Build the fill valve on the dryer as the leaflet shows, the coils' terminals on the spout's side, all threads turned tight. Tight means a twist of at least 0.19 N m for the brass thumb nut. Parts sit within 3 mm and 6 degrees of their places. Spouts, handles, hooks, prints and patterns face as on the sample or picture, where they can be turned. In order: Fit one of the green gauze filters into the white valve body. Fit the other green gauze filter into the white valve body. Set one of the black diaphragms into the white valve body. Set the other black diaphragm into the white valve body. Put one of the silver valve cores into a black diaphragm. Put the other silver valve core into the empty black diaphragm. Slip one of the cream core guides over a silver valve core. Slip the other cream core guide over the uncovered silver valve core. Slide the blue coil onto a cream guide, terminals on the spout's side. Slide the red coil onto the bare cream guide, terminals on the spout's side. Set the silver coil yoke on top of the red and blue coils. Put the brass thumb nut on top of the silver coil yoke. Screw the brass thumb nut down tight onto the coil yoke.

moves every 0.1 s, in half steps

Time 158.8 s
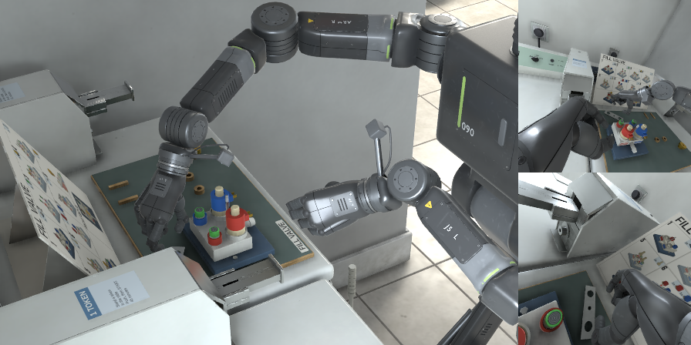C536 R450766561500600500449500414029t516516609i516578610m506543574r490540566l478539560e503700645 L512732545457558569585500553006t515469624i515437626m506457574r490460566l479461559e599727464

R504480499500540500500t500501498i500498498m500501500r500501500l501500500
R508492500500538498500t500501497i500498497
R510500500500538500500t500501498i500499499r500500501
R510508500500538500500t500503499i500496499
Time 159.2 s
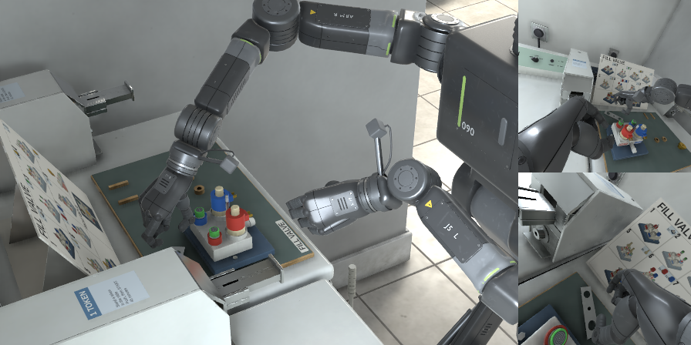C536 R451765561500600500428500431026t516519606i516574607m506544574r490540566l479539560e503693644 L512731545457558569585500553006t515469624i515437626m506457574r490460566l479461559e599726464

R508510500500540500500t501510498i502489497m500499497r500500498l500501498
R506512499500540500500t500501500i500498500m500499500r500500499l500501500
R506512499500540500500t500499500i499503501e498492473
R506514499500538500500t500496501i499506502r500500501l500500501
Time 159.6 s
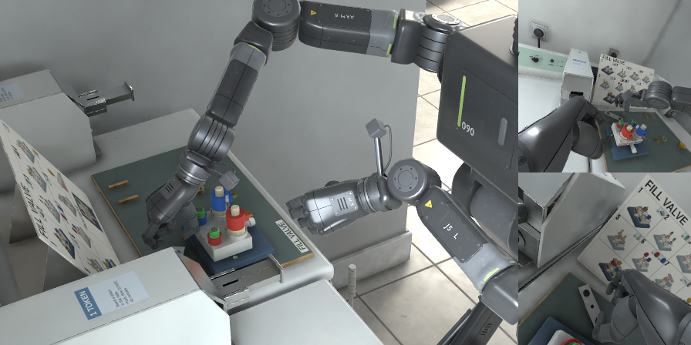C536 R452768560500600500412500453021t516521606i517572607m506543574r490540565l479540559e503692641 L511731545457558569585500553006t515469624i515437626m506457574r490460566l479461559e599726464

R506512499500538500500
R506512501500540500500
R506512499500540500500
R506514499500538500500
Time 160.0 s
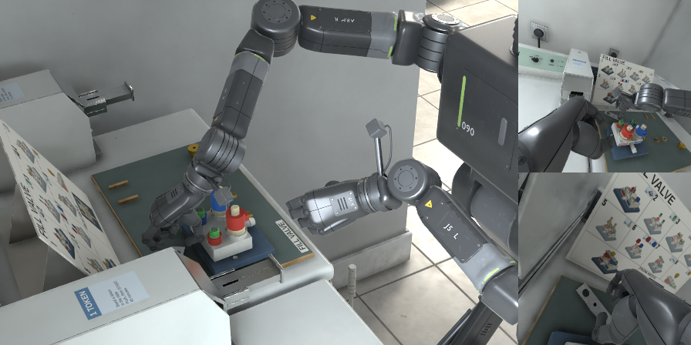C536 R452771560500600500402500479023t516520606i516573608m506543574r490540566l479539559e503692636 L512731545457558569585500553006t515469624i515437626m506457574r490460566l479461559e599726464

R506514501500538500500
R504512501500536500500e500502463
R504510501502532500500e502500466
R504506501502524500500e500508473
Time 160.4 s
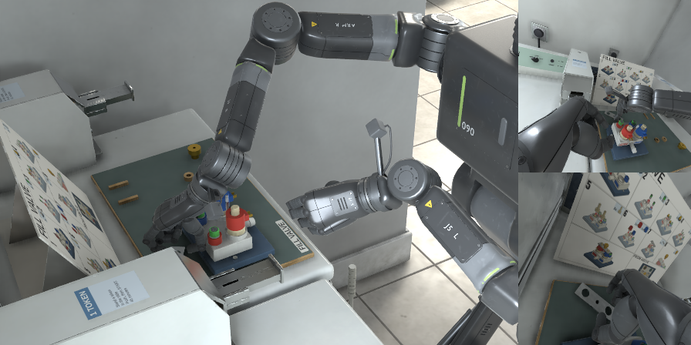C536 R453774561500600500400500503023t516520606i516573608m506543574r490540566l479539559e503693629 L512731545457558569585500553006t515469624i515437626m506457574r490460566l479461559e599726464

R504504501500516500500
R504502501500508500500
R504500501500504500500
hold
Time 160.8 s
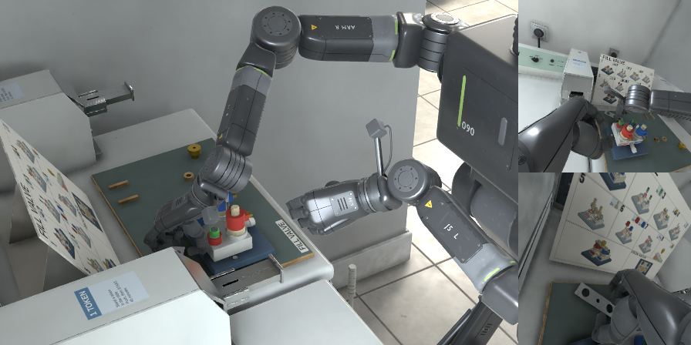C536 R453774560500600500400500509023t516520606i516573608m506543574r490540566l479539559e503694628 L512731545457558569585500553006t515469624i515437626m506457574r490460566l479461559e599726464

hold
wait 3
R494508501
R486520497
R484530497
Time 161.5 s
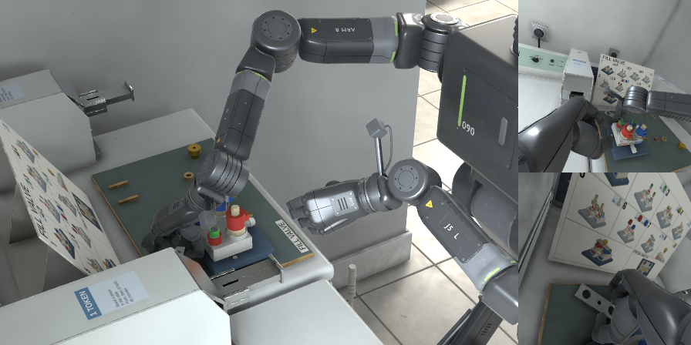C536 R451777560501600500400501509023t516520606i516573608m506543574r490540566l479539559e503696627 L512731545457558569585500553006t515469624i515437626m506457574r490460566l479461559e599726464

R487532495
R492528498
R500522500
R502510502500500502500
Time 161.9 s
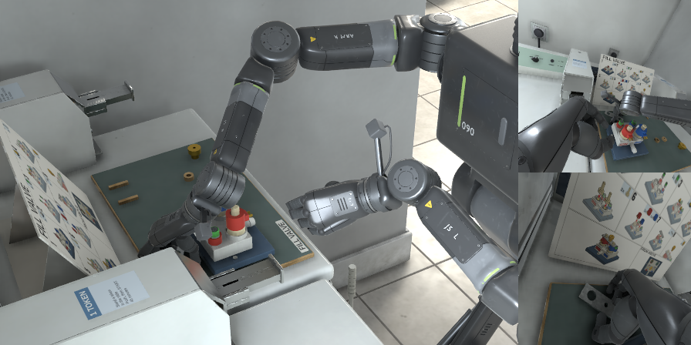C536 R450783559500600500400500509023t516520606i517573607m506543574r490540566l479539559e503700624 L512731545457558569585500553006t515469624i515437626m506457574r490460566l479461559e599726464

hold
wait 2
Rt500503500i500497500
Rt501505500i501495500
hold
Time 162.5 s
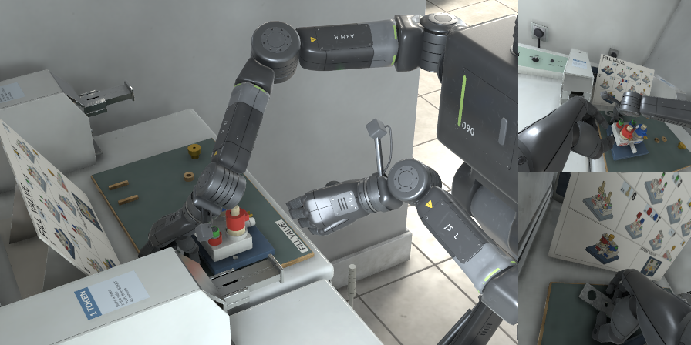C536 R450783560500600500400500509020t517523606i517571607m506543574r490540566l479539559e503701624 L512731545457558569585500553006t515469624i515437626m506457574r490460566l479461559e599726464

Ri501495501
Rt500497500i500496501
Ri500495500
Ri500495500
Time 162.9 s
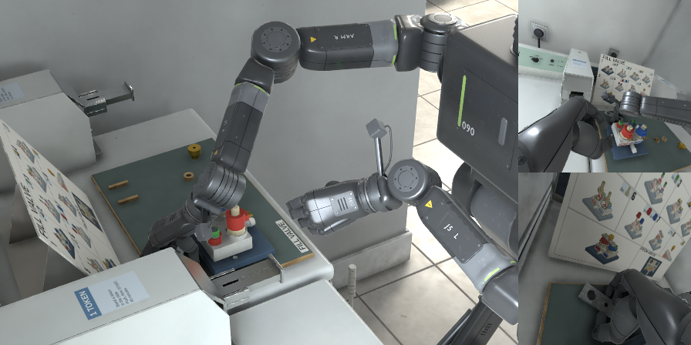C536 R450783560500600500400500509018t517522606i517566608m506543574r490540566l479539559e503701624 L512731545457558569585500553006t515469624i515437626m506457574r490460566l479461559e599726464

Rt500503499i500498499
Rt500509498i501495497m500500497r500500498l500500498
Rt501513496i502491495r500500497
Rt501511497m500500497l501500497
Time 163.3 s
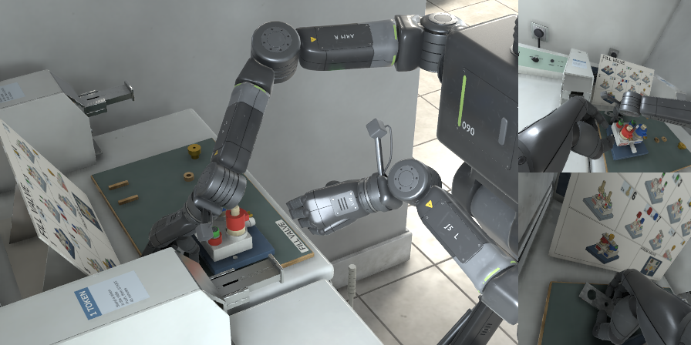C536 R450783560500600500400500508015t517525606i518566607m506543572r490540564l479540558e503701624 L512731545457558569585500553006t515469624i515437626m506457574r490460566l479461559e599726464

R502492500t501512496i502487494m500500497r500500497e501490496
R502482500m500500497r500500497l501501498
R500470500500496500500m500500497l500500498
R502460500500492500500m500500497r500500497l500500498
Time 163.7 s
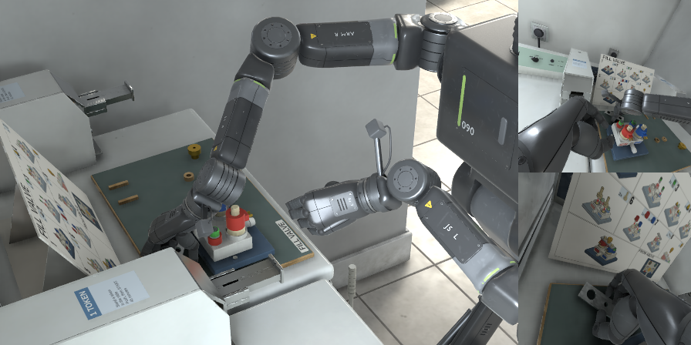C536 R450780560500600500400500507014t518525607i517565607m506543568r490540561l479540555e503698625 L511732545457558570585500553006t515469624i515437626m506457574r490460566l479461559e599726464

R505440503500484500500
R509424506500478500500m500500497r500501497l500501498
R514410509500474502500e504450546
R524412513500474500500e509446551
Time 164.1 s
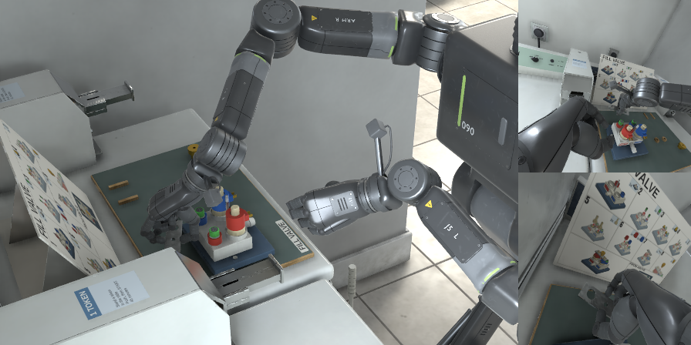C536 R452765561499600500400499491014t518525608i517566607m506543565r490541558l479541553e503691632 L512731545457558570585500553006t515469624i515437626m506457574r490460566l479461559e599726464

R536414522500472500500m500501498r499501498l500501498e511450560
R548422531500472500500e516458577
R564440543498470500500e518468584
R575460549500470500500t499512494m500501499r500502499
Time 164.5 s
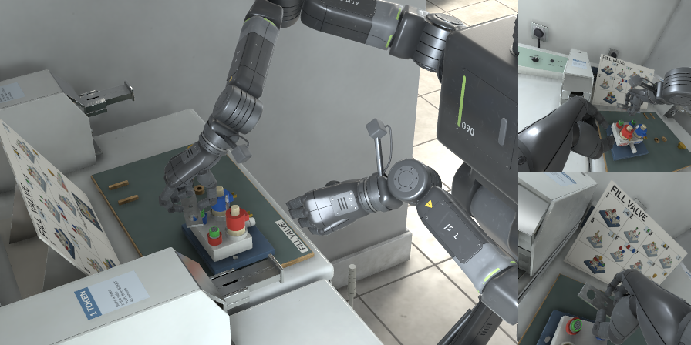C536 R462751568499600499404499472015t518525608i517566607m506544563r490542556l478542551e506682647 L512731545457557570585500552006t515469624i515437626m506457574r490460566l479461559e599726464

R579480550500470498500
R577494548500472498500
R559504538500480498500
R539506525500486500500e513504534
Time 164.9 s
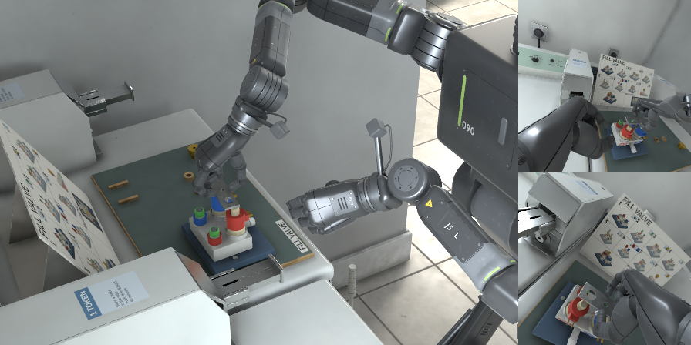C536 R475751577499600499410499456015t517525607i517566608m506545563r490543556l478542551e511682663 L512731545457558569585500553006t515469624i515437626m506457574r490460566l479461559e599726464

R520504511
hold
hold
hold
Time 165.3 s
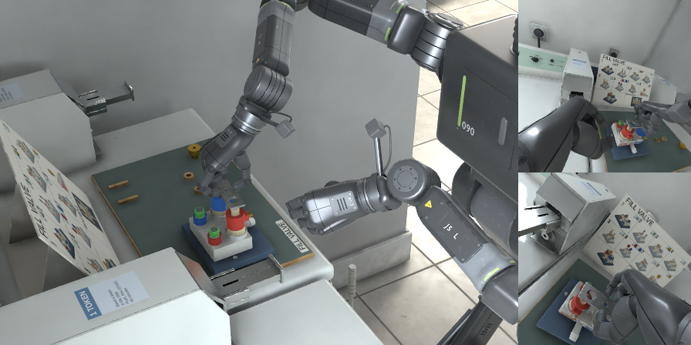C536 R477751577500600499411499454015t517525607i517566608m506545563r490543556l478542551e511682665 L511731545457558569585500553006t515469624i515437626m506457574r490460566l479461559e599726464

R504496501
hold
hold
hold
R502506500498498498500
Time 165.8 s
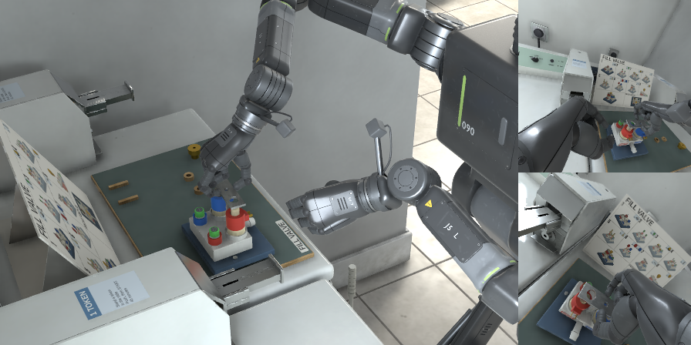C536 R477751577500600499411499454015t517525607i517566608m506545563r490543556l478542551e512682665 L512731545457558569585500553006t515469624i515437626m506457574r490460566l479461559e599726464

R502514500497498497500
R504520501
R504520501498500500500
R504524501
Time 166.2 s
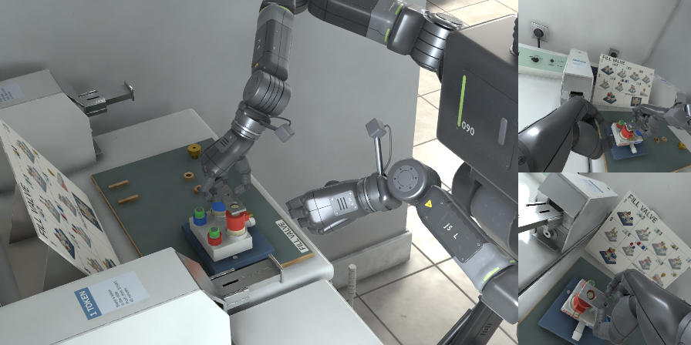C536 R477755577501600498412500453015t517525607i517566608m506545563r490543556l478542551e511684665 L511731545457558569585500553006t515469624i515437626m506457574r490460566l479461559e599726464

R502522498
R502514498
hold
Ri502487494
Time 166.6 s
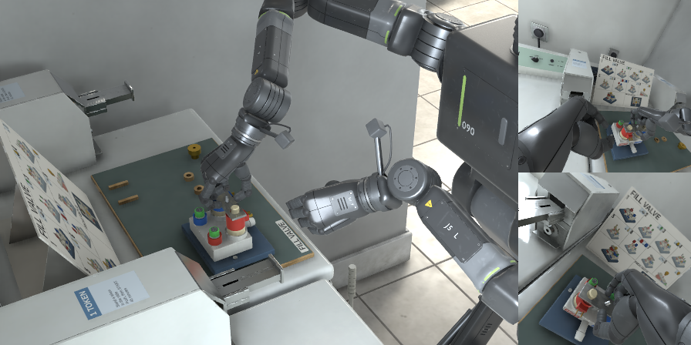C536 R477758577501600497412500453015t517525607i517566608m506545563r490543556l478542551e511686665 L512731545457558569585500553006t515469624i515437626m506457574r490460566l479461559e599726464

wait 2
Rt499506497i501493497
R502498500t500499500i500499500
Ri500501500
R502496500t500498500i500502500
Rt500497500i500503500
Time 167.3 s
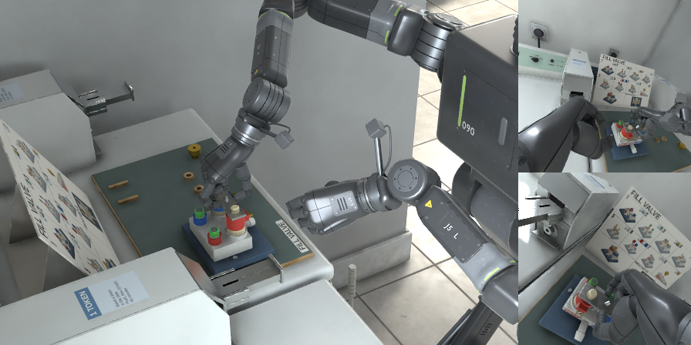C536 R477758577501600498412500453017t517524607i517568608m506545563r490543556l478542551e511686665 L511731545457558569585500553006t515469624i515437626m506457574r490460566l479461559e599726464

R504492501t500497500i500503500
R504484501t499496500i499506500m500499504r500498504l501498502
R502472498t499498500m500499506l501497503
R502458498m500500506r500498507l500498505
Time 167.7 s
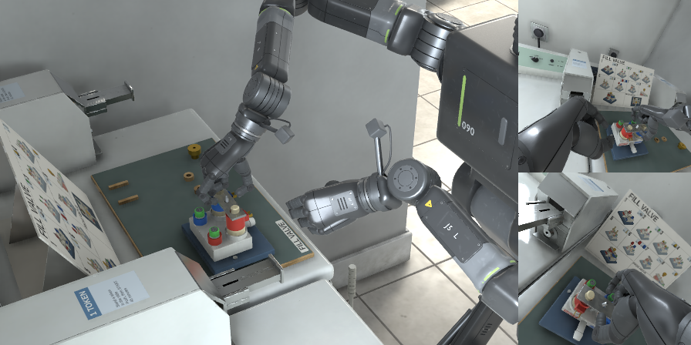C536 R477755577501600497412500453024t516520607i516573608m506544567r490541559l479539553e511685666 L511731545457558569585500553006t515469624i515437626m506457574r490460566l479461559e599726464

R502450500m500500506e509474504
R504456501i500500499m500500505l500500502
R504468501m500499504r500500502l501500502
R502482498r500500502
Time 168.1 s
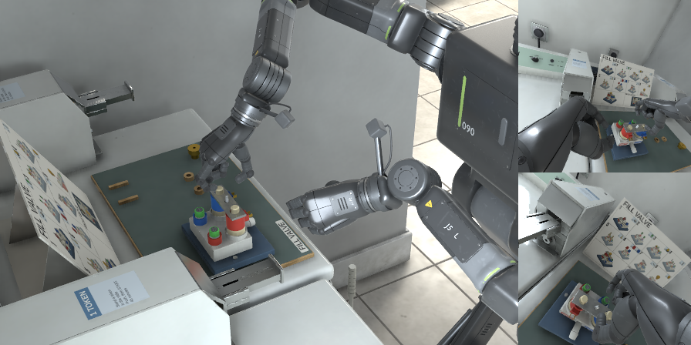C536 R477747577501600497412500453023t516520607i516574607m506544573r490541564l479539557e513681667 L512731545457558569585500553006t515469624i515437626m506457574r490460566l479461559e599727464

Rm500500502r500500502
Rm500500501r500500502l500500502
hold
R504496501
hold
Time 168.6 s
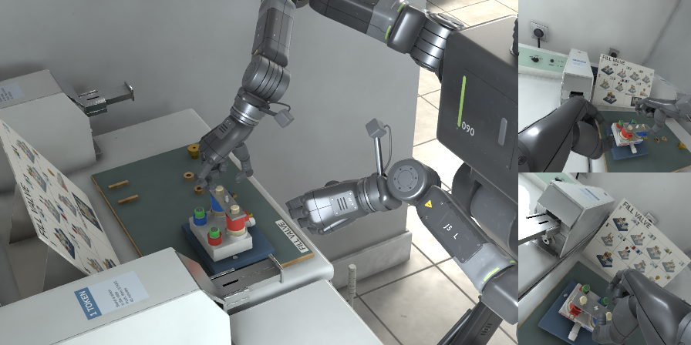C536 R477747577501600498412500453023t516520607i516574607m506544574r490541566l479539559e513681666 L511731545457558569585500553006t515469624i515437626m506457574r490460566l479461559e599726464

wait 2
Ri500500501
Rt501498503i499503506
Rt502490512i498513514
Rt501479517i498524516
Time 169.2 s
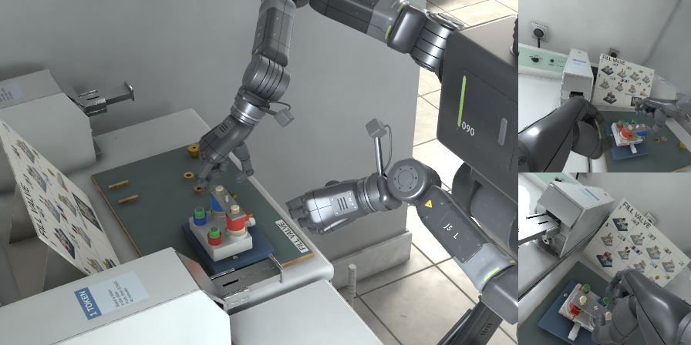C536 R477747577501600497412500453029t517517611i515579615m506544574r490541566l479539559e513681667 L511731545457558569585500553006t515469624i515437626m506457574r490460566l479461559e599727464

Rt500472512i500526509
Rt500478504
Rt498489500i501507499
Rt498495499
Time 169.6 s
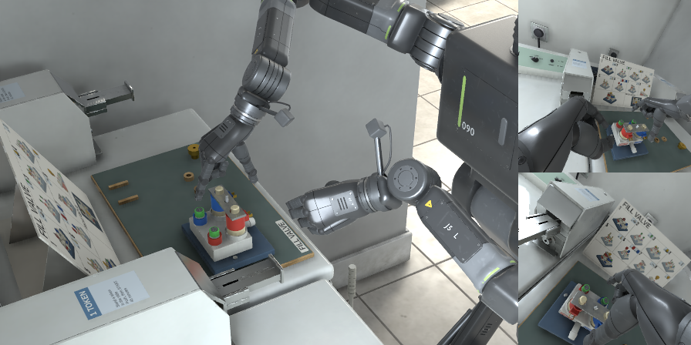C536 R477747577501600497412500453071t517489623i515605624m506544574r490541566l479539559e513681667 L511731545457558569585500553006t515469624i515437626m506457574r490460566l479461559e599727464

hold
hold
R502484502500494500500t499505501i500490502
R500474510500486500500t500511502i500484502
R491476533500478502500t500516501i500484501
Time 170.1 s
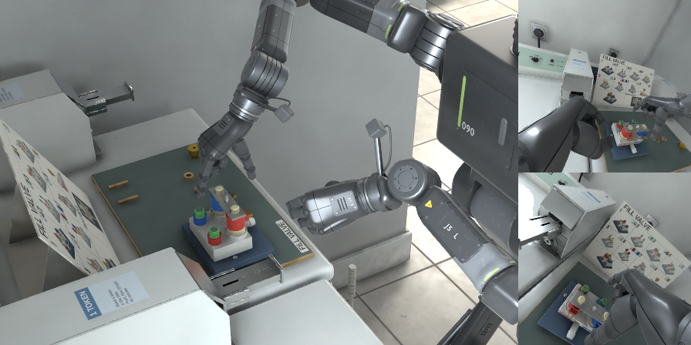C536 R477745578502600498414500450062t515493624i515596626m506544574r490541566l479539559e514680668 L511731545457558569585500553006t515469624i515437626m506457574r490460566l479461559e599726464

R485490556500470502500t500513500i500489500
R479508575500464500500t500510500i500489500
R477520583500462500500t500510500i500488500
R475526585500462502500t500513500i500489500e538532560
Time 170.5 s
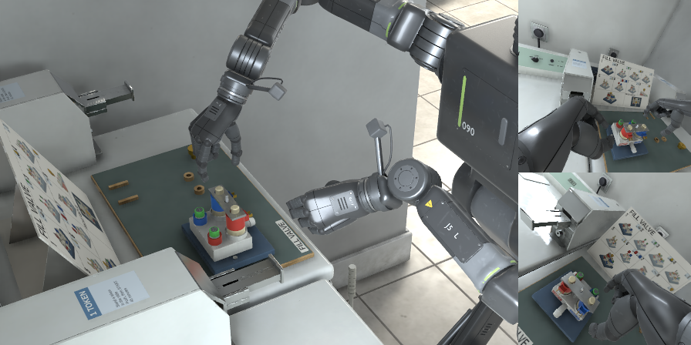C536 R473745592502600498428500431039t515508625i515581626m506544574r490541566l479539559e520687682 L512731545457558569585500553006t515469624i515437626m506457574r490460566l479461559e599726464

R476526581502462502500i500495500e536528551
R476524581502460502500t500499500
R478524581502460500500t500507499i501488498m500500499r500500499l500500499
R478524581502460502500t499500500i500498500m499500500r500499500l501500500
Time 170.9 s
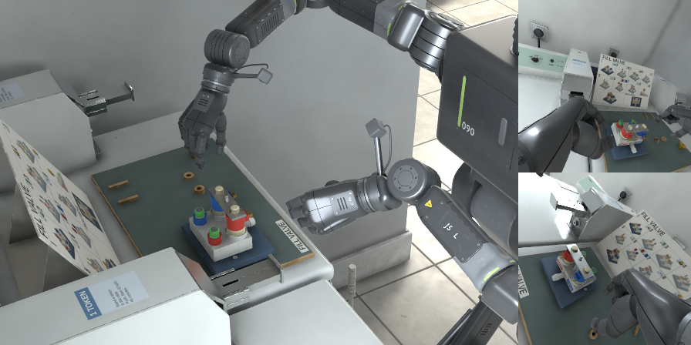C536 R468751609502600499449500414028t515515625i515573625m506543574r490541566l479539559e527693691 L511731545457558569585500553006t515469624i515437626m506457574r490460566l479461559e599727464

R478524581502460502500t500504500m500500501
R478526581502460502500t500509499i500494499m500500499
R478526581502460500500t500503500i499501500m501500500l500500501
R478526581502460500500i500502500m500501500
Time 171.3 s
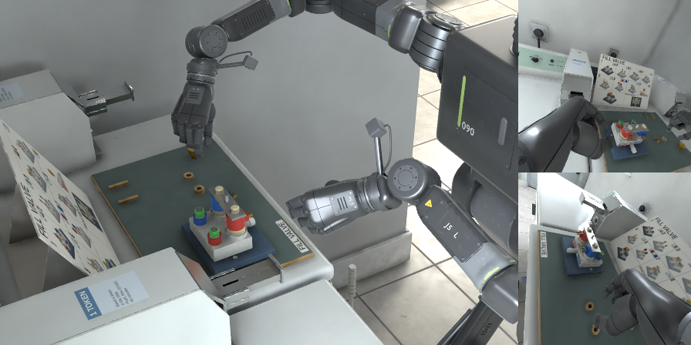C536 R463757626501600499474500404017t515524624i515568625m506543573r490540566l479539559e529698693 L511731545457558569585500553006t515469624i515437626m506457574r490460566l479461559e599727464

R476524581500460502500m500500501
R476524581502460502500e478502479
R478526581502462502500t500499500e473500474
R479524577502462502500
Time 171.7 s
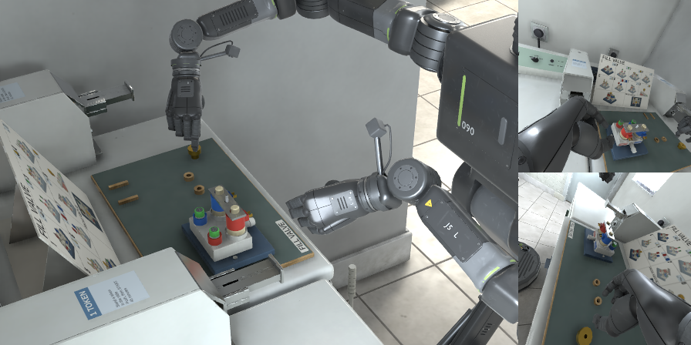C536 R457762643501600500501500400022t515521624i515573625m506543574r490540566l479539560e525699690 L511731545457558569585500553006t515469624i515437626m506457574r490460566l479461559e599726464

R480522571502466500500
R486514552502474500500
R491508533502484500500
R497502516502492502500
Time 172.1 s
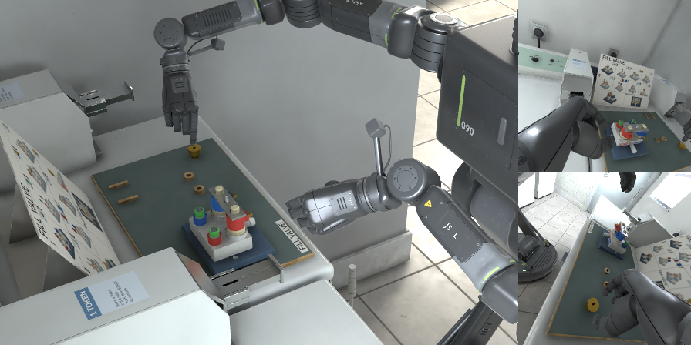C536 R454766654500600500519500402022t515521624i515573625m506543574r490540566l479539560e519701683 L511731545457558569585500553006t515469624i515437626m506457574r490460566l479461559e599726464

R501500506
hold
hold
hold
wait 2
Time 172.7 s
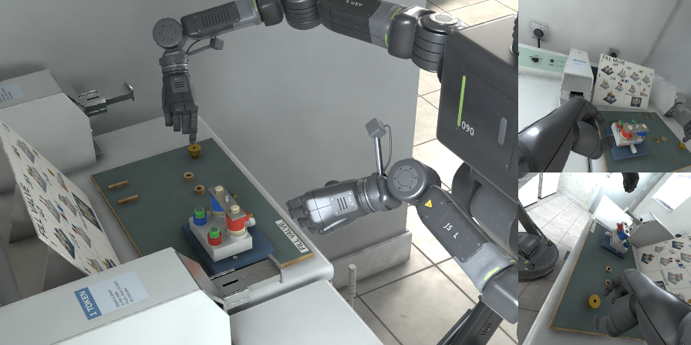C536 R454767655500600500521500402022t515521624i515573625m506543574r490540566l479539560e519701683 L511731545457558569585500553006t515469624i515437626m506457574r490460566l479461559e599726464

hold
hold
R504496499
hold
hold
R502496498
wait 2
R508508492
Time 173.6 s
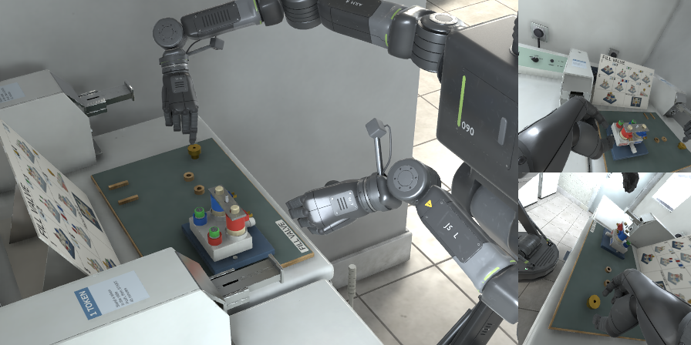C536 R454767655500600500521500402022t515521624i515573625m506543574r490540566l479539560e519701683 L511731545457558569585500553006t515469624i515437626m506457574r490460566l479461559e599726464

R511520486500498498500
R513528487
R509530488
R506526491
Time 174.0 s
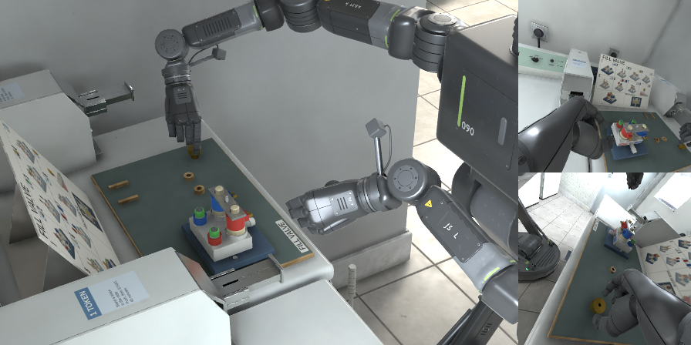C536 R455773652501600501522501402022t515521624i515573625m506543574r490540566l479539560e519703683 L511731545457558569585500553006t515469624i515437626m506457574r490460566l479461559e599726464

R505520497
hold
hold
R502496498
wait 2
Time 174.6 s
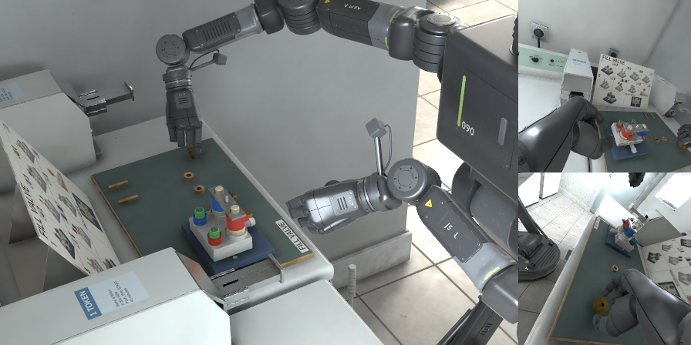C536 R455775652501600500521500402022t515521624i515573625m506543574r490540566l479539560e519704682 L511731545457558569585500553006t515469624i515437626m506457574r490460566l479461559e599726464

R502498498t500505500i499496500
R504500499
Rt500505500i500495500
R504500501t500504500i500495500
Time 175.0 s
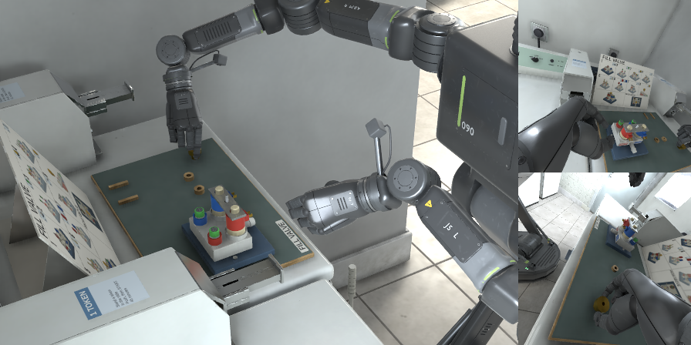C536 R456775652501600500521500402016t515525624i515569625m507543574r490540566l479539560e519704682 L511731545457558569585500553006t515469624i515437626m506457574r490460566l479461559e599726464

R502500500t500504500i500495500
Rt501503499i501496499l500500499
R502498498t501509498i502491498m500500498r500501498l500500498
R502494498t501514496i502486496m500500497r500500497l501500497
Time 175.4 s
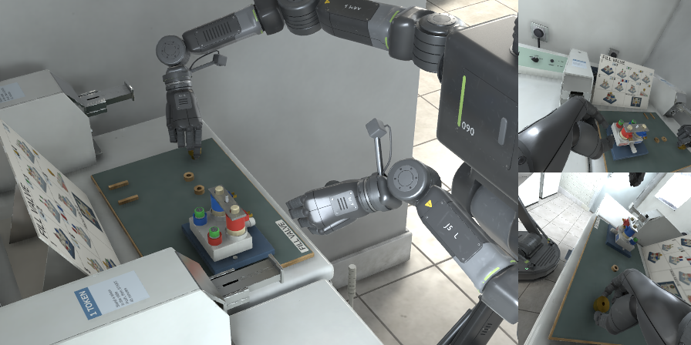C536 R455776652501600501521500402014t515526624i516567625m507543573r490540565l479539559e519705682 L511731545457558569585500553006t515469624i515437626m506457574r490460566l479461559e599726464

R502482498t502515496i502486496m500500497r500500497
R506466493498498500500t502516496i502485496m500500497r500500497l501501497
R512452472498490500500m500500497r500500497
R520446447500484500500m500500497r500500497l500500498
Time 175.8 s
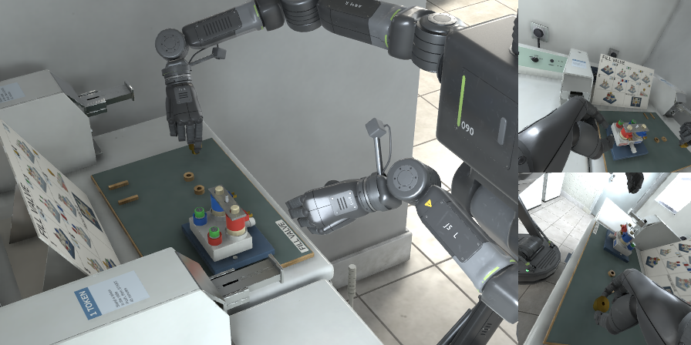C536 R457769649501600500526500403013t515527624i516566625m507544569r490540561l479540555e519703683 L511731545457558569585500553006t515469624i515437626m506457574r490460566l479461559e599726464

R526446422500478502500m500500497r500500497l500500498
R529450408500476500500
R530452402500476500500m500500497r500501497l500501498
R530452402500476500500
